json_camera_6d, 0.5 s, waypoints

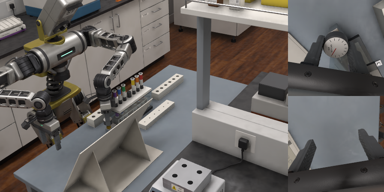R -387 196 1587, 6 86 51, -79 -27 55, 80. L -169 113 1781, 7 86 51, -13 -50 86, 42. Base. Camera 1071, -7 -86 -51
{"right": {"position": [-0.387, 0.196, 1.587], "rotation": [-0.608, 0.439, -0.661, -0.791, -0.268, 0.549], "gripper": 0.080}, "left": {"position": [-0.169, 0.113, 1.781], "rotation": [-0.990, 0.123, -0.073, -0.125, -0.502, 0.856], "gripper": 0.042}, "base": [0.000, 0.000, 0.000]}

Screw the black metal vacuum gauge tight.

{"right": {"position": [-0.387, 0.197, 1.587], "rotation": [-0.608, 0.438, -0.662, -0.791, -0.269, 0.549], "gripper": 0.081}, "left": {"position": [-0.169, 0.113, 1.781], "rotation": [-0.408, 0.490, -0.770, -0.911, -0.160, 0.381], "gripper": 0.057}, "base": [0.000, 0.000, 0.000]}
